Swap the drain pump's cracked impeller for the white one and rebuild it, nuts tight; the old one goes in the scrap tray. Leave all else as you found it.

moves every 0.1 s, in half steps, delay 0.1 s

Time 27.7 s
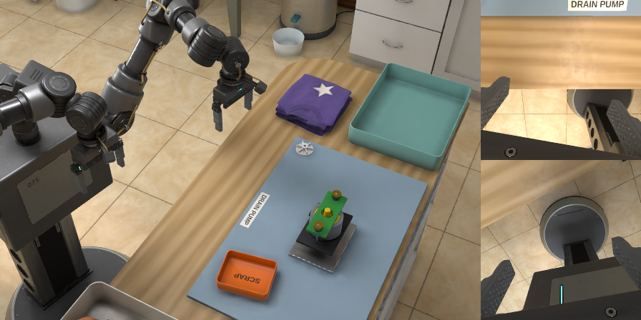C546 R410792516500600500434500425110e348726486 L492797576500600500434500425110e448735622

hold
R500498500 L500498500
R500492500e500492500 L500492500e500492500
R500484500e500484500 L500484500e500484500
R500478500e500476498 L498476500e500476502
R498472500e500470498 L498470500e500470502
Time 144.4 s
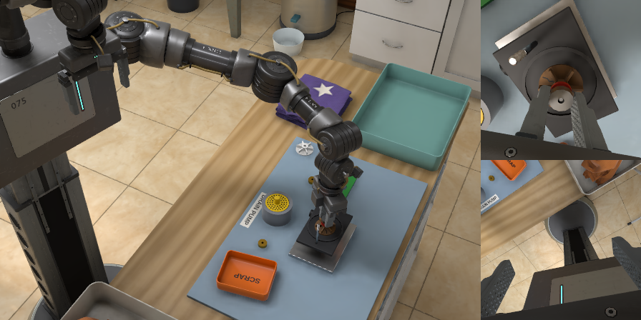C546 R427705489500600500427500431110e363638465 L554833513500600500534500406025e518746558

hold
L500500500500550500510
L500500500500600500508e505482494
L500500500502622499500
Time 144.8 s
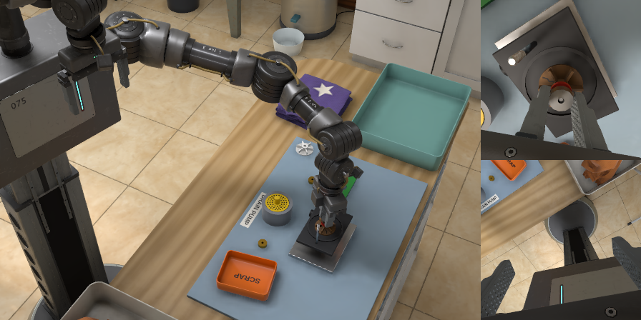C546 R427705489500600500427500431110e363638465 L554833513500600500513500401026e518744557

L500498500502624499500
L499500498500624500500
L500500500500624500500
L500500500500624500500e503474495
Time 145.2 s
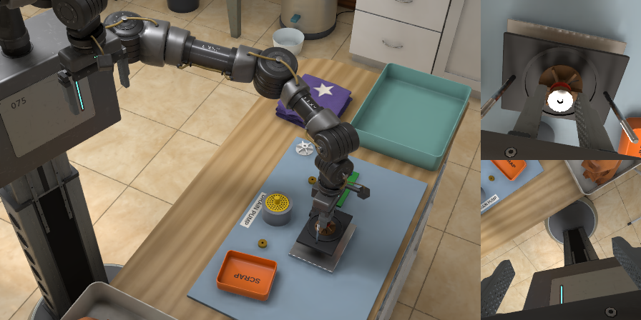C546 R427705489500600500427500431110e363638465 L554833513500600500439500420033e518742557

L500498500500624500500
L500498500500622500500
L498500501500624500500
L500500500500624500500
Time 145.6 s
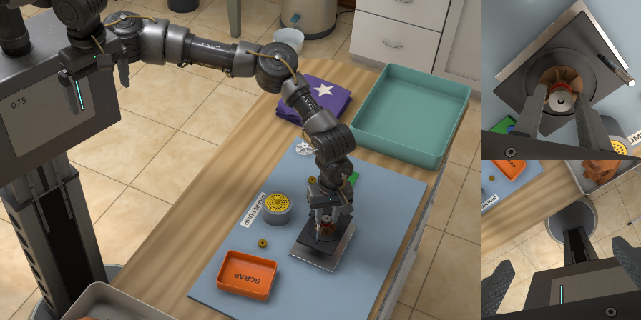C546 R427705489500600500427500431110e363638465 L554833513500600500400500497033e519737556

L500498500500624500500
L500500500500624500500
L500500500500624500500
L500500500500624500500e500490494
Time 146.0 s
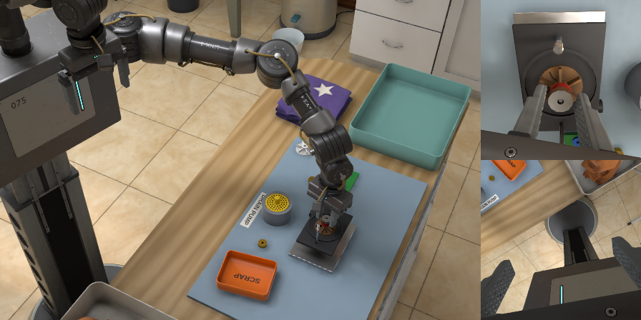C546 R427705489500600500427500431110e363638465 L554833513500600500435500576033e519733554

L500498500499624498500e502496501
L498500501500624500500e501504502
L498500501500624500500
L500502500500624500500e499500498
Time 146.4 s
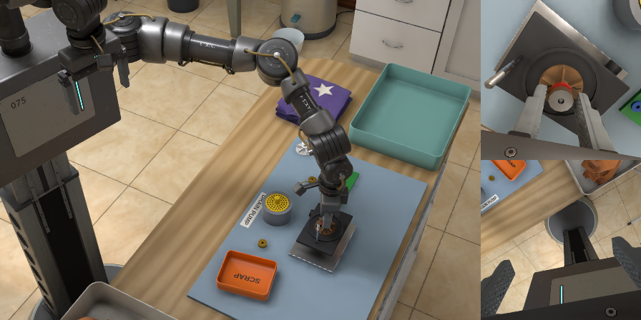C546 R427705489500600500427500431110e363638465 L554833513500600500529500596033e519732554

L499498498500624500500e499504502
L500500500500624500500e500504500
L500500500500624500500e499498498
L500500500500624500500e499498498
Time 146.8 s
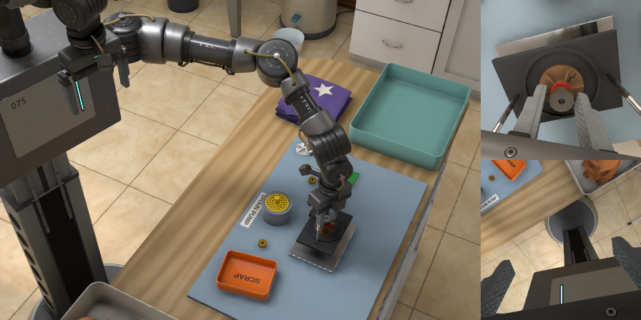C546 R427705489500600500427500431110e363638465 L554833513500600500588500548033e519732554

L498500501500624500500e501500502
L498500501500624500500e501500502
L500500500500608500486
L502498499500524500500
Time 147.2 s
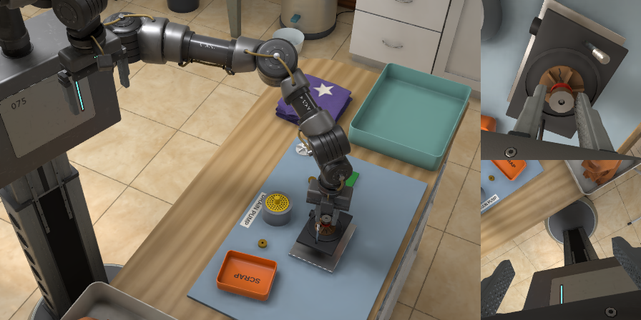C546 R427705489500600500427500431110e363638465 L554833513500600500592500462033e519732554

L500498500500434500500
L500500500500386500500
L500500500500376500500
L500500500500376500500
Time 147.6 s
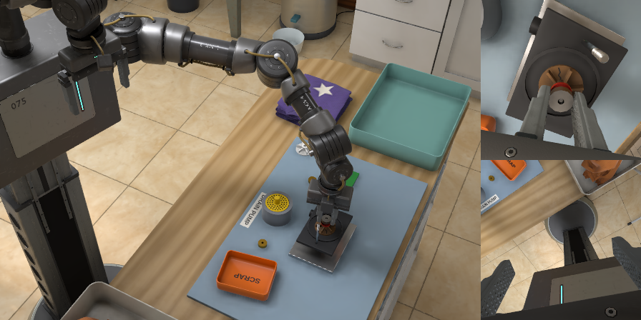C546 R427705489500600500427500431110e363638465 L554833513500600500600500494025e519735555

L500500500500376500500
L498500501500376500490
L498500501499374498500
L498500501500376500500
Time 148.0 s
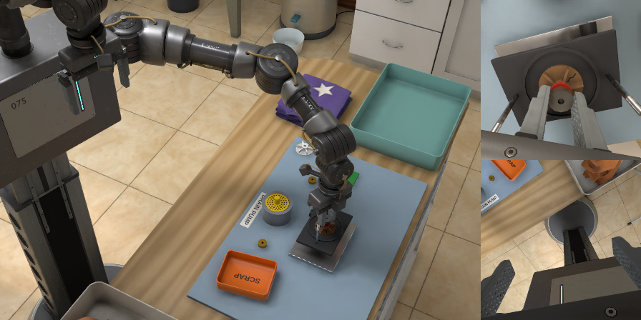C546 R427705489500600500427500431110e363638465 L554833513500600500575500566025e519738556

L498500501500376500500
L498500501500376500500e498512501
L498500501500374500500e500500500
L497500499500376500500
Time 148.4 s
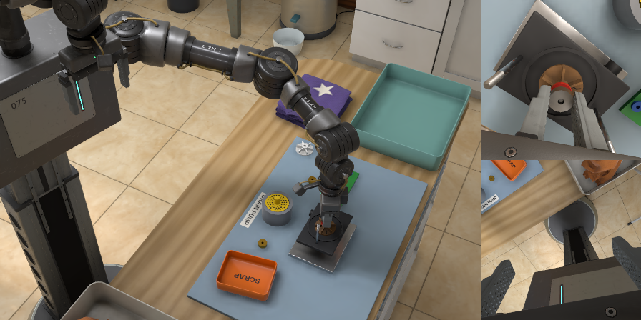C546 R427705489500600500427500431110e363638465 L554833513500600500496500600025e518742557

L497500499500376500500e500500500
L497500499500374500500
L498500499500376500500e499498498
L498500499500376500500e499496498
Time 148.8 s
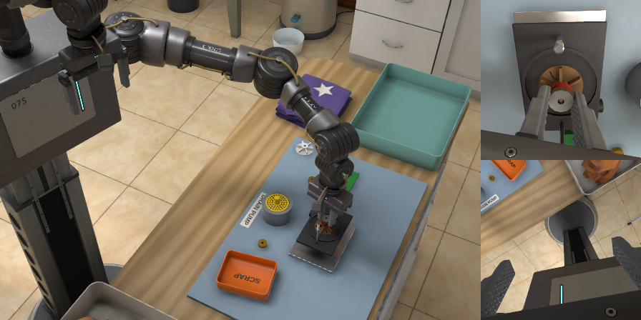C546 R427705490500600500427500431110e363638465 L554833513500600500420500559025e518742557

L499500498500376500500
L499500498500376500500e498502501
L499498498500374500500e499496502
L500498500500376500500e501494502
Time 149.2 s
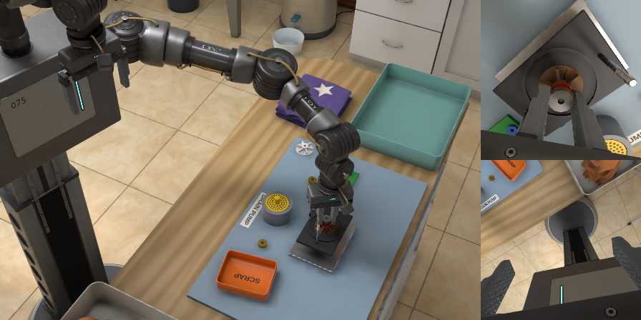C546 R427705490500600500427500431110e363638464 L554833513500600500403500474025e518743557

L500498500500376500500e499498504
L500496500500376500500e499496504
L500496500500376500500
L500496500500376500500
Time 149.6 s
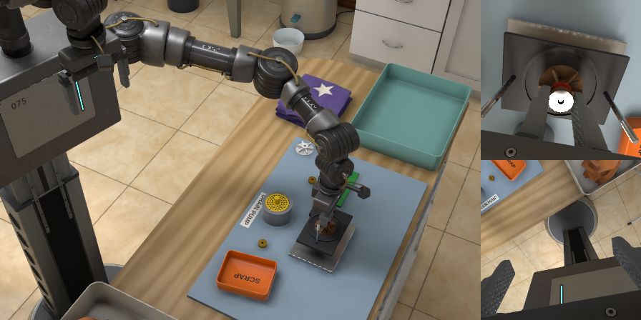C546 R427705489500600500427500431110e363638465 L554833513500600500459500409025e518742557

L500498500500382500500
L500498500500424500500
hold
hold
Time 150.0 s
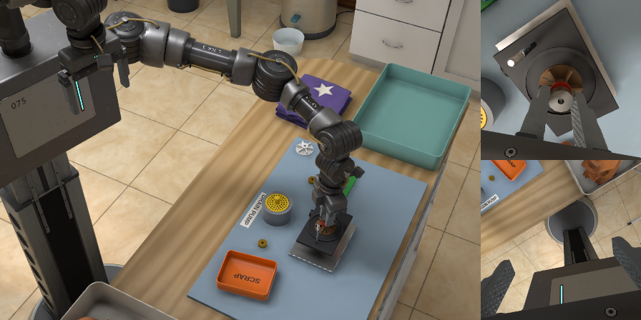C546 R427705489500600500427500431110e363638465 L554832513500600500533500406025e518745557

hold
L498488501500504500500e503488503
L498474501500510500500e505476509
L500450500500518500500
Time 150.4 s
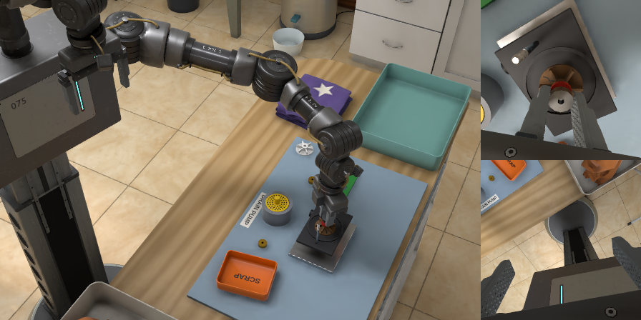C546 R427705489500600500427500431110e363638465 L554832513500600500534500406025e518744557

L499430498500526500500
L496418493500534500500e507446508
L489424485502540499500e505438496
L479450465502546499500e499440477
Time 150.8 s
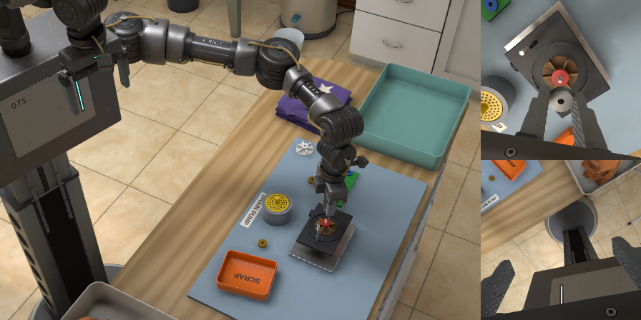C546 R427705489500600500427500431110e363638465 L554819513500600499517499401025e520735560

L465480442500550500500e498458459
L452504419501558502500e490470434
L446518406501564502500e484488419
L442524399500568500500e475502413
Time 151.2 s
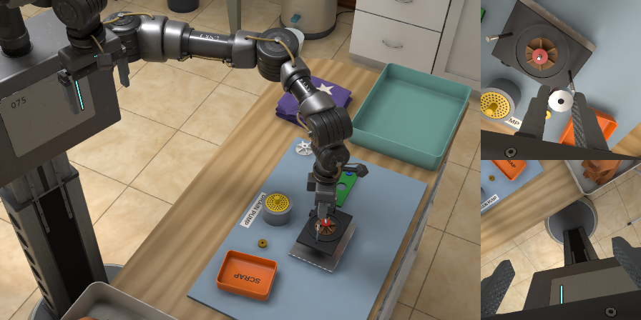C546 R427705490500600500427500431110e363638465 L547813502500600500481500402026e519726552

L442526401499566498500e472510415
L443536404500566500500e462516409
L451546415500564500500
L464560436500554500500
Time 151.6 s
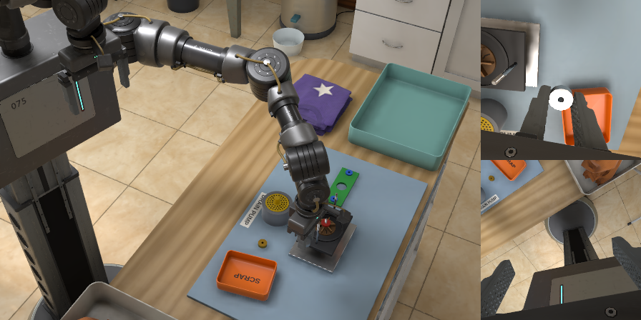C546 R427705489500600500427500431110e363638465 L535819481500600500437500422025e513727533

L475576460500544500500
L488584481498534501500
L496588493498528499500
L499588498498524499500
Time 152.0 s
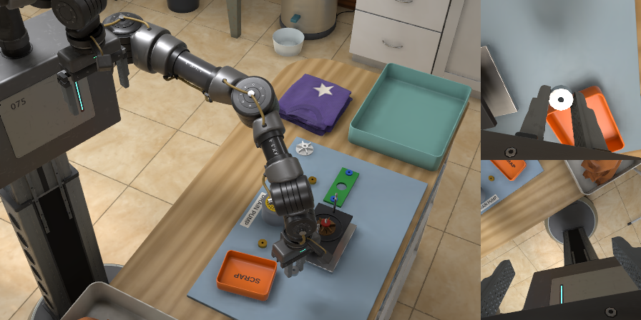C546 R427705489500600500427500431110e363638465 L530836471500600500414500450025e504740520

L500586500500522500500
L500572500500518500500
L499554498499514498500
L499534498
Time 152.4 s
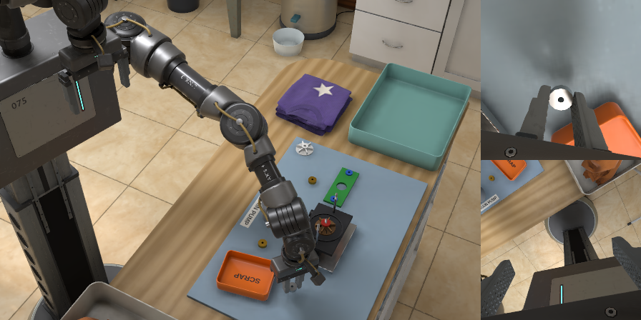C546 R427705489500600500427500431110e363638465 L530851472499600500407500462025e498750515

L502520499
L501510502500500500500
hold
hold
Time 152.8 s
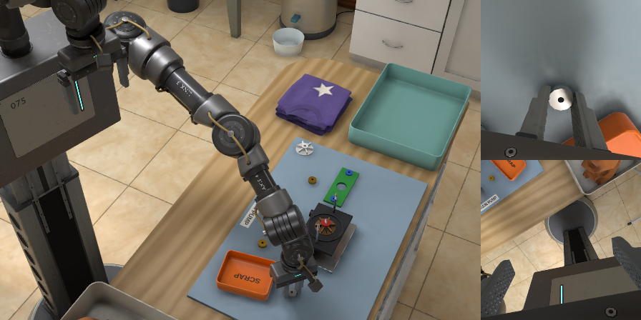C546 R427705490500600500427500431110e363638465 L530856471500600500406500465025e495755513

hold
L502502499
hold
hold
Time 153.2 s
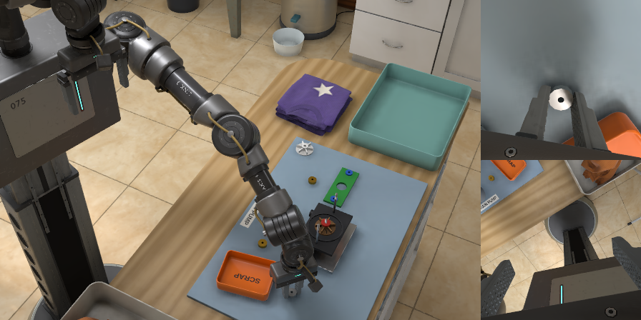C546 R427705489500600500427500431110e363638465 L530856471500600500406500465025e495755513

hold
L500500500
hold
hold
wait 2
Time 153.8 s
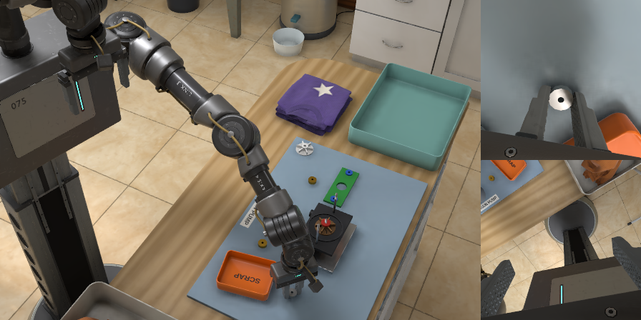C546 R427705489500600500427500431110e363638465 L530856471500600500406500465025e495755513

L500500500500500500515
hold
hold
hold
L500494500
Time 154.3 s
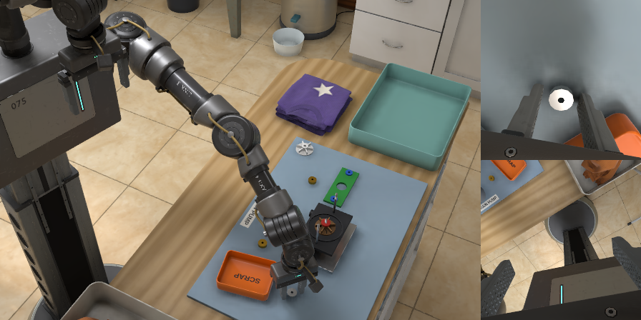C546 R427705489500600500427500431110e363638465 L530856471500600500406500465040e495755513

L499486503
L499464504
L499436503
L501408502
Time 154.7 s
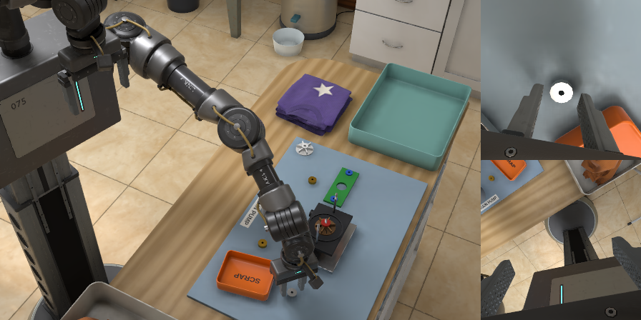C546 R427705489500600500427500431110e363638465 L530851471500600500406500465040e498751515

L501390504500502500500
L507384515
L516392533e536414550
L532410557
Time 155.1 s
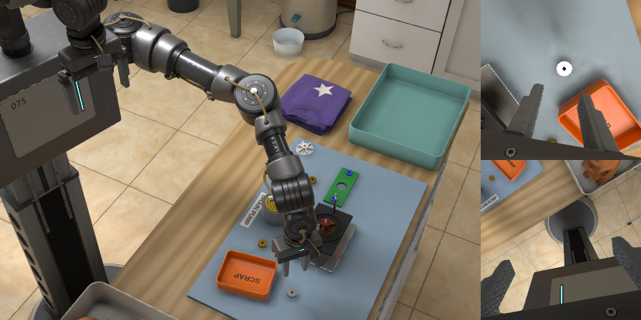C546 R427705489500600500427500431110e363638465 L531826474501600500406501466040e509731526

L546434580501502502500
L555458596
L558474601501502502500
L559484603
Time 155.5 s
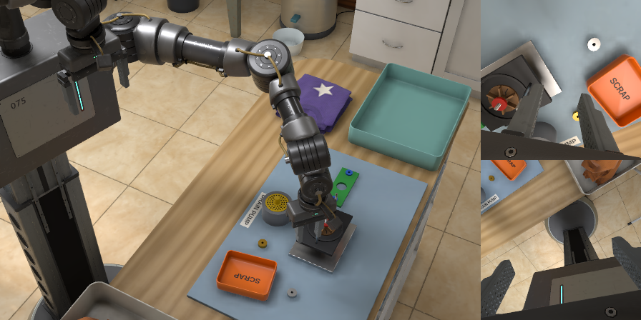C546 R427705489500600500427500431110e363638464 L541816490500600499406500467040e515723539

L555486598
L550498587502502499500
L538522568
L524550543e503524516
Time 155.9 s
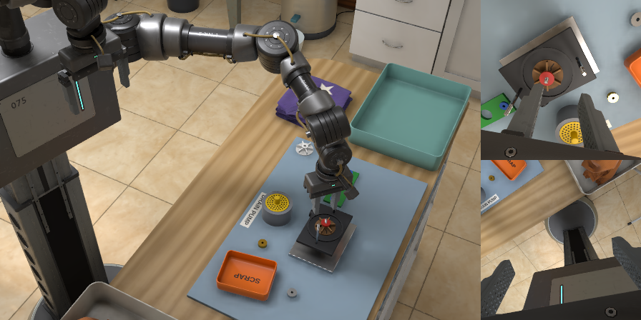C546 R427705490500600500427500431110e363638464 L552815509500600500405500468040e519721555

L512572519500500500500e499540498
L506578505e496546487
L501572502
L500556500
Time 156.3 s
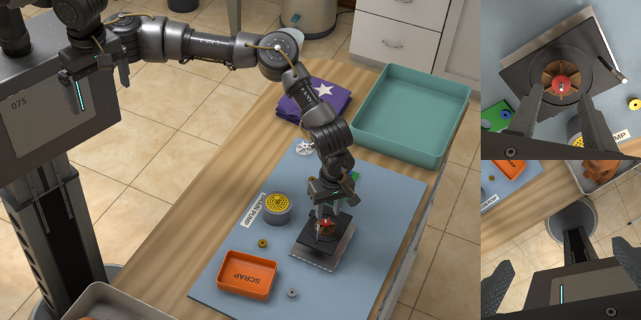C546 R427705489500600500427500431110e363639465 L554829513500600500405500468040e519729556

L498536501
L498518501500500500480
L500506500
hold
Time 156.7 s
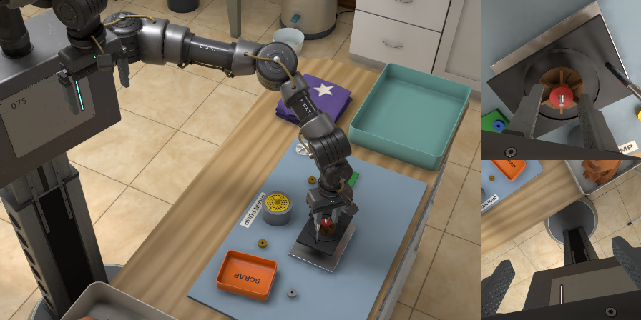C546 R427705490500600500427500431110e363638465 L554836514500600500405500468040e519735553

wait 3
L500500500500500500494
hold
hold
L498488501500502500500
